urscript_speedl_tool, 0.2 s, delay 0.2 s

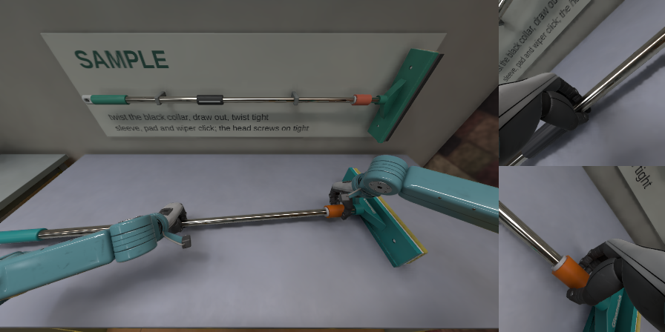R 298 473 317, 10 97 -24, -5 24 97, 36, tips 15 21 125, 22 72 125, 4 73 125. L -215 497 271, 0 100 8, 11 8 -99, 0, tips 11 -44 122, 21 -53 124, 4 -54 123. Base. Head 0 41. Camera 532, 0 66 75, 100 0 0

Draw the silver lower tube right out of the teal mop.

speedl(in_tool([0.000, 0.000, 0.000, 0.00, 0.00, 0.00]), a=5) # right
rq_move(147) # right
set_thumb([0.001, -0.008, 0.001]) # right
set_index([0.001, 0.007, 0.001]) # right
set_middle([0.000, 0.011, 0.000]) # right
speedl(in_tool([0.000, 0.000, 0.000, 0.00, 0.00, 0.00]), a=5) # left
rq_move(254) # left
set_thumb([-0.002, 0.008, 0.001]) # left
set_index([0.005, -0.014, 0.001]) # left
set_middle([0.000, -0.006, -0.001]) # left
set_base([0.000, 0.000, 0.00])
set_head([0.00, 0.00])
